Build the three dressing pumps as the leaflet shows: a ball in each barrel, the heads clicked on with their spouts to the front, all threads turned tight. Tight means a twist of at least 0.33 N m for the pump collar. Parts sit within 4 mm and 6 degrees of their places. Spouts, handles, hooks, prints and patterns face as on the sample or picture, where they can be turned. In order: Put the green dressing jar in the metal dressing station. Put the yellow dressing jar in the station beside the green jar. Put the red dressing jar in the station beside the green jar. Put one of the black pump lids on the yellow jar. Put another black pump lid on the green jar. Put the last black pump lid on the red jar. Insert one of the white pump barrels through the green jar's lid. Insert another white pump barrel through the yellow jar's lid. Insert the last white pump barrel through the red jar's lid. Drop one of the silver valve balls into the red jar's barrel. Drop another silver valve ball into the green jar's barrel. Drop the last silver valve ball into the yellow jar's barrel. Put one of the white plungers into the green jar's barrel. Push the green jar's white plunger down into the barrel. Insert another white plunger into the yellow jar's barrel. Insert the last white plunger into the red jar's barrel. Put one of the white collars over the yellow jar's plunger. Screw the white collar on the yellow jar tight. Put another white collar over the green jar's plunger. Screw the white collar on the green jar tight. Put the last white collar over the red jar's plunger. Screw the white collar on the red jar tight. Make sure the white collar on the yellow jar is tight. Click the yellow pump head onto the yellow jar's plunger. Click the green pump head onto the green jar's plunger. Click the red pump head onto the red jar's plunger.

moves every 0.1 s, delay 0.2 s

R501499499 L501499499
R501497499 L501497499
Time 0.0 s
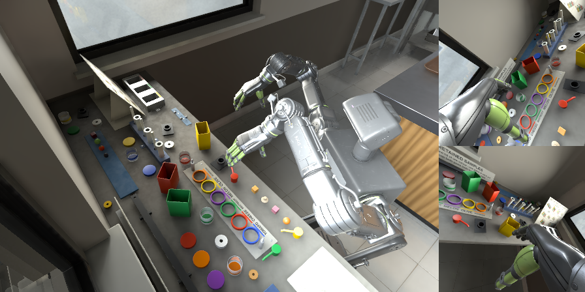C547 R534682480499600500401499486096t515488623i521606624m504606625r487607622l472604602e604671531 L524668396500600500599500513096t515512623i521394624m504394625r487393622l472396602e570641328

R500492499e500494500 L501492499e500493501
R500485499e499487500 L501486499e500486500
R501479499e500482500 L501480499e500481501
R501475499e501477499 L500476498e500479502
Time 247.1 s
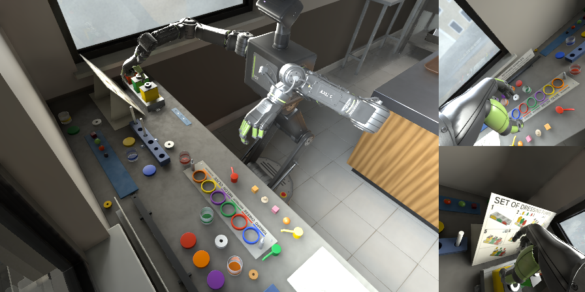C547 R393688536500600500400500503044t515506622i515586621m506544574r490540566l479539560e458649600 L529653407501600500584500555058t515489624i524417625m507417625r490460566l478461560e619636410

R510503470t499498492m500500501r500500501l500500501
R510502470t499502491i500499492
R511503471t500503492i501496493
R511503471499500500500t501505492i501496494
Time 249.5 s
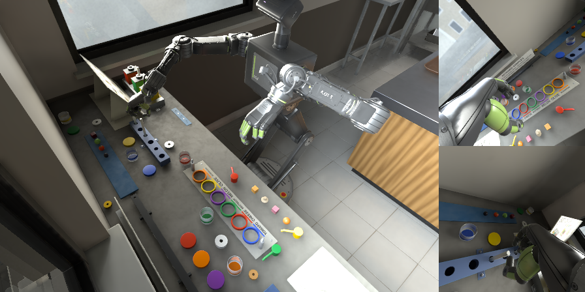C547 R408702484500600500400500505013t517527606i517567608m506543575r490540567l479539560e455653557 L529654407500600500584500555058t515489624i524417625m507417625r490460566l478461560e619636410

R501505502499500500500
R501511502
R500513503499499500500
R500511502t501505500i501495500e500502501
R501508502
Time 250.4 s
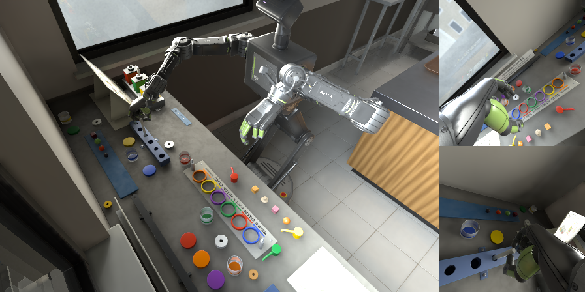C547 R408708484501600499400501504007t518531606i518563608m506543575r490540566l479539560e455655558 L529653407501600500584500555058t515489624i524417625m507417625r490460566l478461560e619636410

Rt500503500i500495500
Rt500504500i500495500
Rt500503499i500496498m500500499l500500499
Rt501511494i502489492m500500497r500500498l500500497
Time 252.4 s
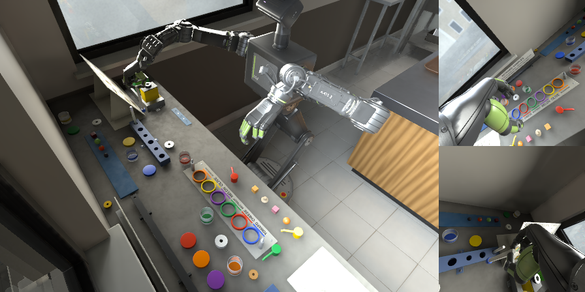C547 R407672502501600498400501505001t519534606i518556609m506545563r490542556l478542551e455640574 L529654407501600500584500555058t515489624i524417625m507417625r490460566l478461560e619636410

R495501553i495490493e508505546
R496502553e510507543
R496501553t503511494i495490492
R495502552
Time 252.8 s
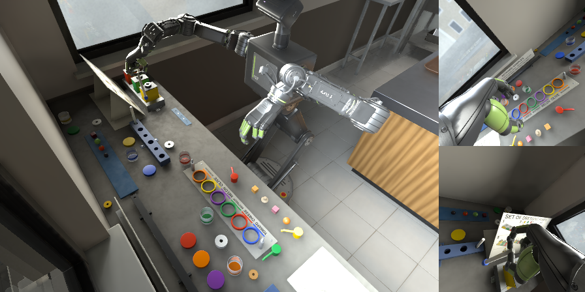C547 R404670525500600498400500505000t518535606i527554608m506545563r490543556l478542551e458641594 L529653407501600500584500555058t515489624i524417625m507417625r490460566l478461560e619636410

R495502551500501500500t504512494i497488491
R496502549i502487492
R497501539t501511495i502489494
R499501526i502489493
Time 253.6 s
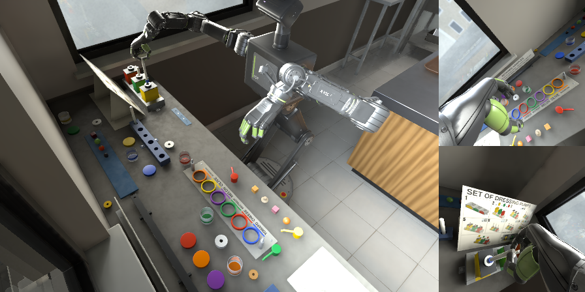C547 R401672560500600497400500505001t520534607i518556609m506545563r490543556l478542551e468649619 L529653407501600500584500555058t515489624i524417625m507417625r490460566l478461560e619636410

hold
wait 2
R502498500
hold
hold
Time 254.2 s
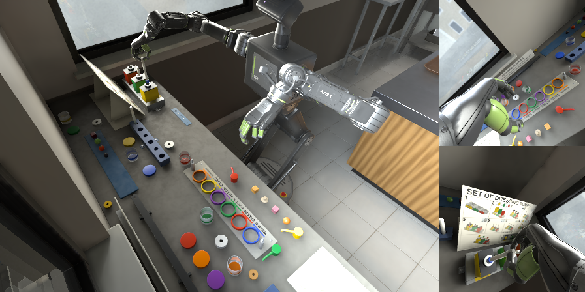C547 R401672560500600497400500505001t520534607i519556609m506545563r490543556l478542551e468649619 L529653407501600500584500555058t515489624i524417625m507417625r490460566l478461560e619636410

Rt499511494
hold
R501501499501500501500
R501505498503500502500
R501505498504500502500
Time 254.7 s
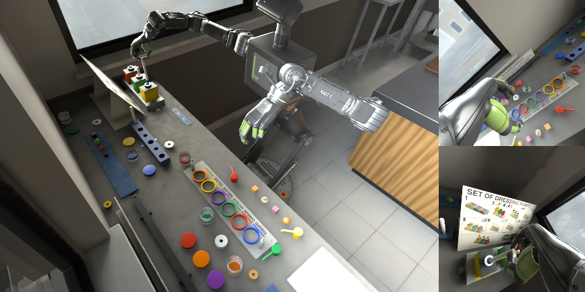C547 R401672560500600497400500505001t519534607i519556609m506545563r490543556l478542551e468648619 L529653407501600500584500555058t515489624i524417625m507417625r490460566l478461560e619636410

hold
R501500500
hold
hold
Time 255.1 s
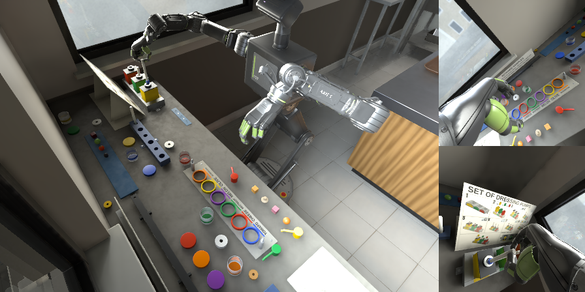C547 R401674559498600501400498505001t518534607i519556609m506545563r490543556l478542551e468649619 L529653407501600500584500555058t515489624i524417625m507417625r490460566l478461560e619636410

hold
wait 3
R502499500500500501500
R502500500500500502500
R501501500
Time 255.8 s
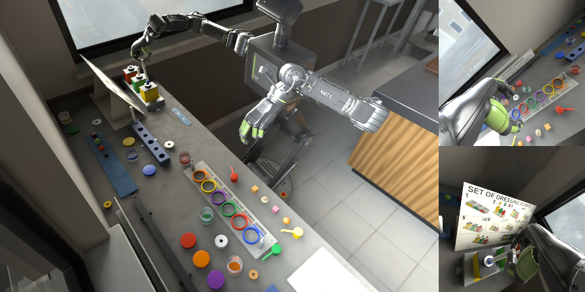C547 R401674559498600501400498505001t518534607i519556609m506545563r490543556l478542551e468649619 L529653407501600500584500555058t515489624i524417625m507417625r490460566l478461560e619636410

R501501500
R501502500
R501502500
R501503500
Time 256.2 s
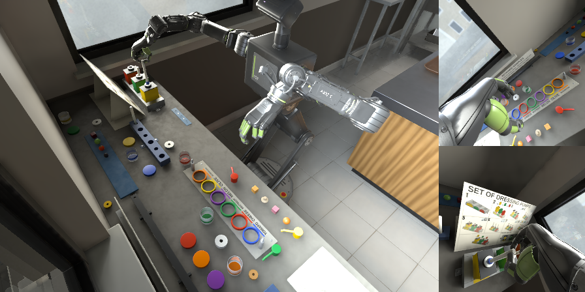C547 R401675559496600501400496505001t518534607i519556609m506545563r490543556l478542551e468649619 L529653407501600500584500555058t515489624i524417625m507417625r490460566l478461560e619636410

R502505500
R502505501t501513493i503486491
Rt501515492i503484489
Rt501517491i504482488
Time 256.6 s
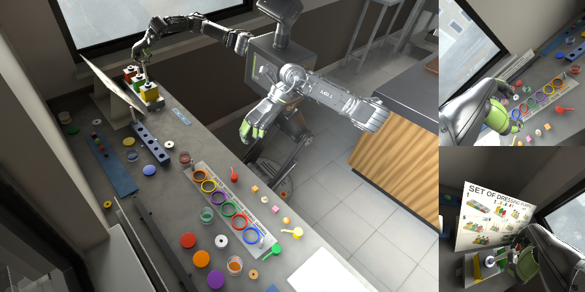C547 R401676559496600501400496505001t518534606i519556608m506545563r490543556l478542551e468650619 L529653407500600500584500555058t515489624i524417625m507417625r490460566l478461560e619636410

Rt501519489i504481486
Rt502521487i504479484
Rt502522486i505478483
hold
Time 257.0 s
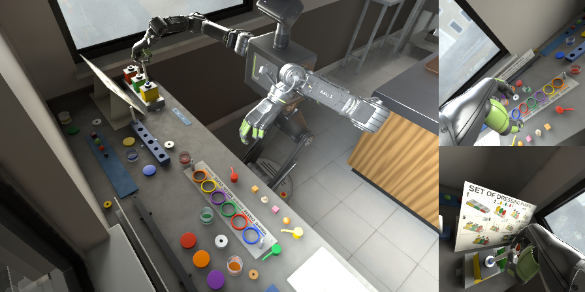C547 R401676559496600501400496505001t518534606i519556608m506545563r490543556l478542551e468650619 L529653407501600500584500555058t515489624i524417625m507417625r490460566l478461560e619636410

Rt502522487
hold
hold
hold
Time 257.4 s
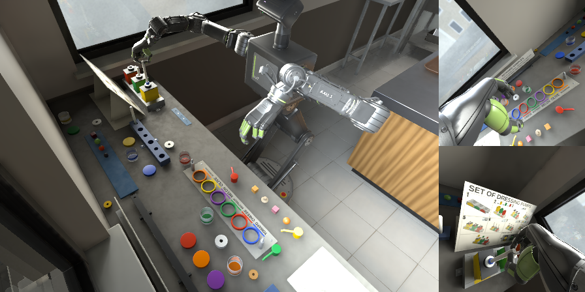C547 R401676559496600501400496505001t518534606i519556608m506545563r490543556l478542551e468650619 L529653407501600500584500555058t515489624i524417625m507417625r490460566l478461560e619636410

hold
hold
hold
hold
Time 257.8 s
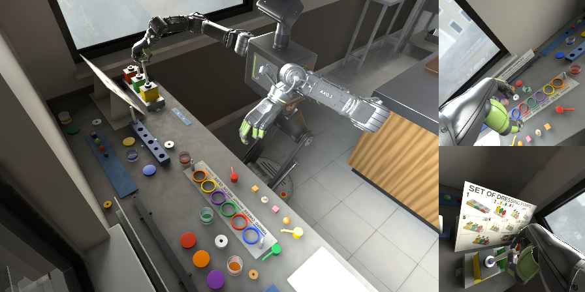C547 R401676559496600501400496505001t518534606i519556608m506545563r490543556l478542551e468650619 L529653407501600500584500555058t515489624i524417625m507417625r490460566l478461560e619636410

hold
hold
hold
hold
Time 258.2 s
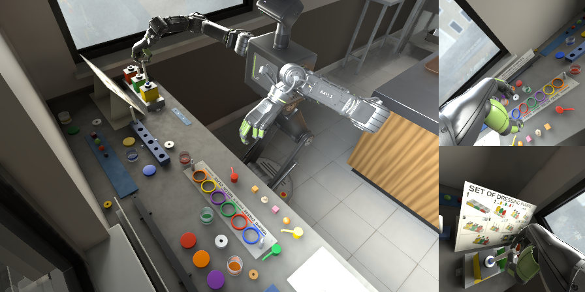C547 R401676559496600501400496505001t518534606i519556608m506545563r490543556l478542551e468650619 L529653407501600500584500555058t515489624i524417625m507417625r490460566l478461560e619636410

hold
hold
R501506501t502523486i505477482
R501509501
R501511502
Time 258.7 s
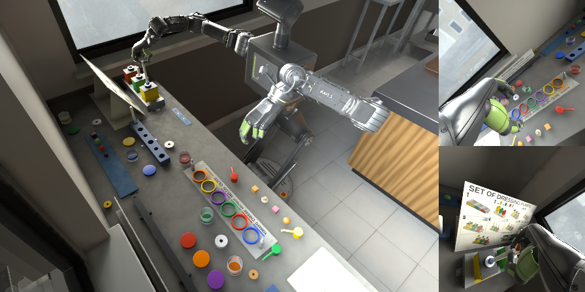C547 R401676559496600501400496505001t518534606i519556608m506545563r490543556l478542551e468650619 L529653407501600500584500555058t515489624i524417625m507417625r490460566l478461560e619636410

R500514502
R500516502
R500515502t503523485i505477483
hold
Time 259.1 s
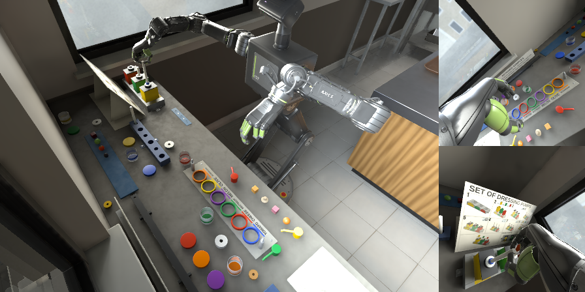C547 R401677559495600501400495505001t518534606i519556608m506545563r490543556l478542551e468650620 L530653407500600500584500555058t515489624i524417625m507417625r490460566l478461560e619636410

hold
hold
R501512502
R501516502
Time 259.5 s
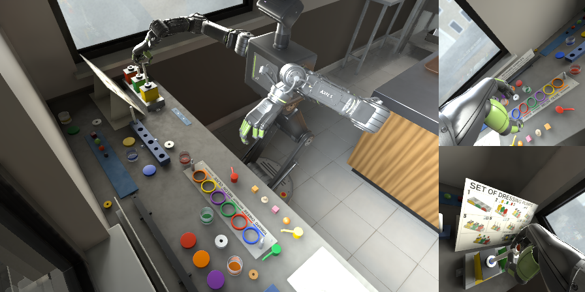C547 R401679559495600501400495505001t518534606i519556608m506545563r490543556l478542551e469651620 L529653407500600500584500555058t515489624i524417625m507417625r490460566l478461560e619636410

R500519502
R500519502e502501503
R501519502
R501519502
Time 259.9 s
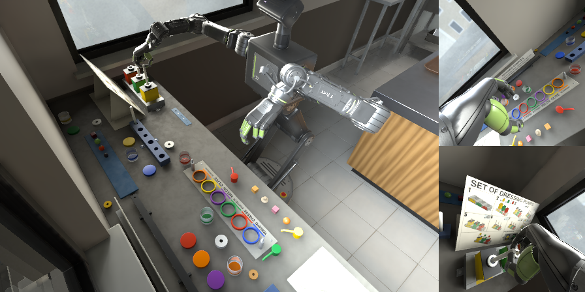C547 R401682559495600501400495505001t518534606i519556608m506545563r490543556l478542551e469652620 L529653407500600500584500555058t515489624i524417625m507417625r490460566l478461560e619636410

R501520503
R501519503
R501519502
R501520502
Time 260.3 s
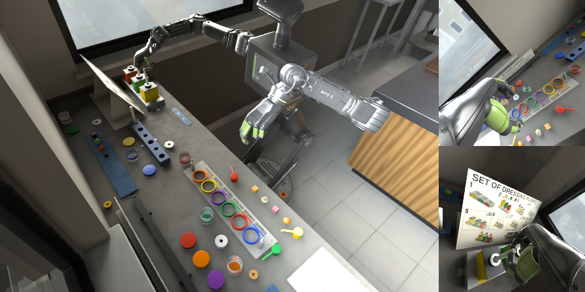C547 R401687559495600501400495505001t518534606i519556608m506545563r490543556l478542551e469652621 L529653407500600500584500555058t515489624i524417625m507417625r490460566l478461560e619636410

R501520502
R501520502
R501520502
R501519502
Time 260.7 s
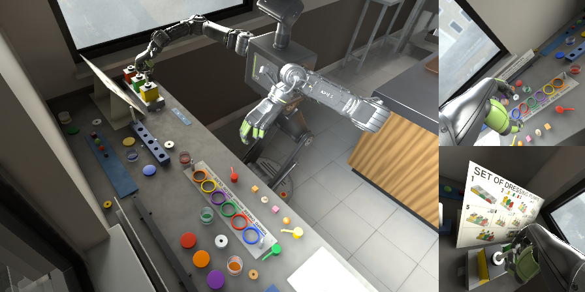C547 R401692559495600501400495506001t518534606i519556608m506545563r490543556l478542551e470653622 L529653407500600500584500555058t515489624i524417625m507417625r490460566l478461560e619636410

R501519502
R501518502
R501514503
R501511503
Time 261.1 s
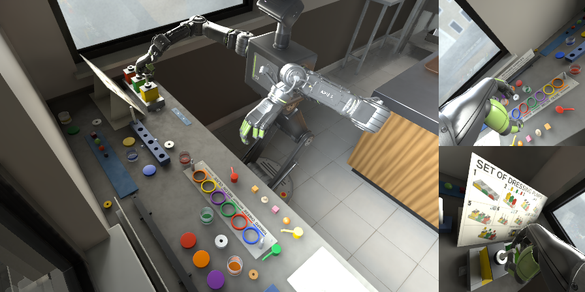C547 R401697558495600501400495505001t518534606i519556608m506545563r490543556l478542551e470654622 L529653407500600500584500555058t515489624i524417625m507417625r490460566l478461560e619636410

hold
hold
hold
hold
hold
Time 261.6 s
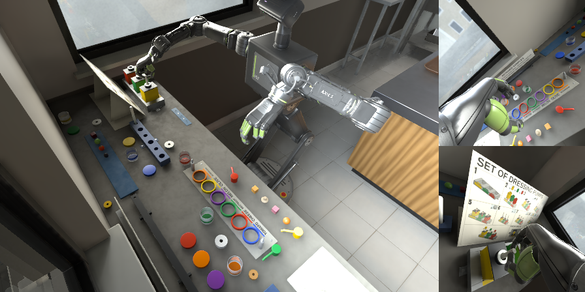C547 R401698558495600501400495505001t518535606i519557608m506545563r490543556l478542551e470655622 L530653407500600500584500555058t515489624i524417625m507417625r490460566l478461560e619636410

R501506503
R501501503t502518489i504482488
R500499502t500507497i501493497
R500498502500500500500t500499500i500501500
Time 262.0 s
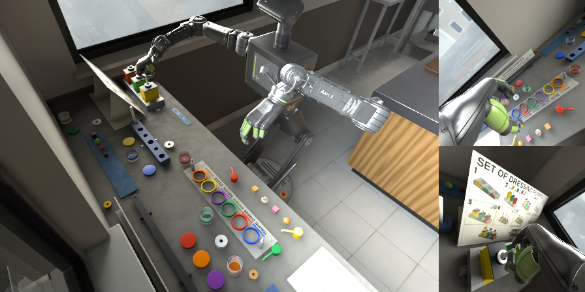C547 R401698559495600501400495505001t518534606i519556608m506545563r490543556l478542551e470655622 L529653407500600500584500555058t515489624i524417625m507417625r490460566l478461560e619636410

Rt500496501i500503500
R502499501t500494501i499505499
Rt499490500i498512499m500499505r500500503l500498504
Rt500495500i499509499m500498507r500499504l500499503
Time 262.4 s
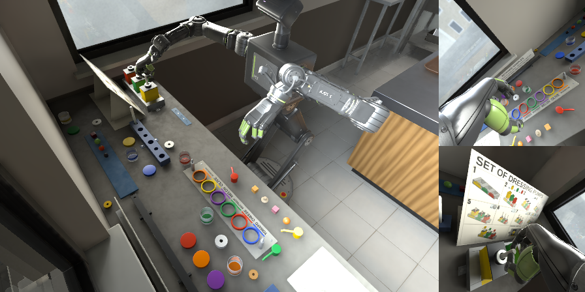C547 R401697559496600501400496505003t518533607i518558609m506545563r490543556l478542551e470655622 L529653407501600500584499555058t515489624i524417625m507417625r490460566l478461560e619636410

Rt500499499i500505500m500498507r500498507l501498506
Rm500500506r500499504l500500503
R501497500i500499500m500500505r499501503l500500503
R501489500r500500502l500500502
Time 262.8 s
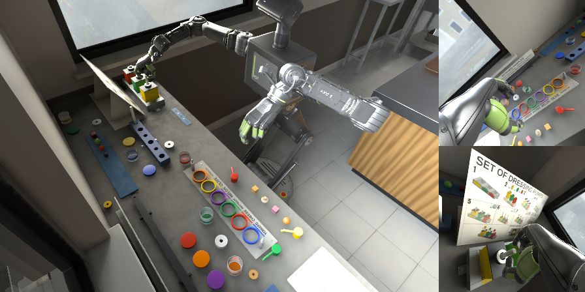C547 R401698559496600501400496505015t518526607i517568608m506543569r490541560l478540555e470655622 L529653407501600500584500555058t515489624i524417625m507417625r490460566l478461560e619636410

R501479499r500500502
R499469493500501500500
R498464483r500499501l501500501e489485482
R495473468500503499500r500499501e482484469
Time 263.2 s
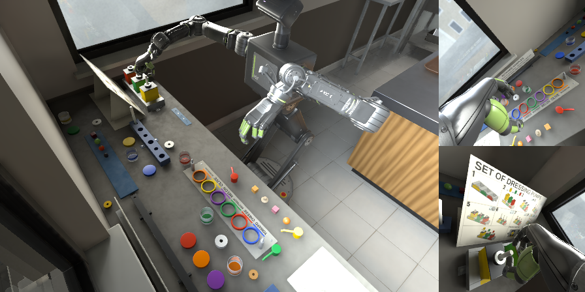C547 R401693559496600501400496505013t518527606i517567608m506543574r490541564l478540558e470654622 L529653407501600500584500555058t515489624i524417625m507417625r490460566l478461560e619636410

R493486456500504499500r500499501l500499501
R492494451500504499500
R492495451499505499500
R492494451499505500500
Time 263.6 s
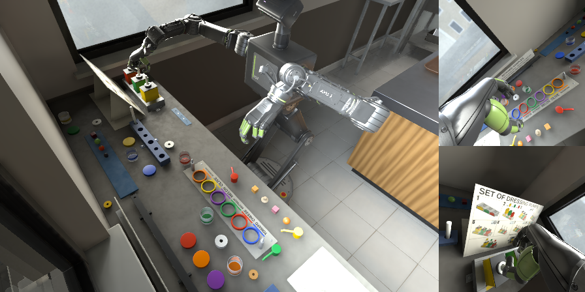C547 R399682546497600501400497509013t518527606i517567608m506543574r490540565l479539559e462648609 L529653407501600500584500555058t515489624i524417625m507417625r490460566l478461560e619636410

R493494452499504500500
R493494452499504499500
R492497454499504499500e496494445
R494509463500504500500e499499455
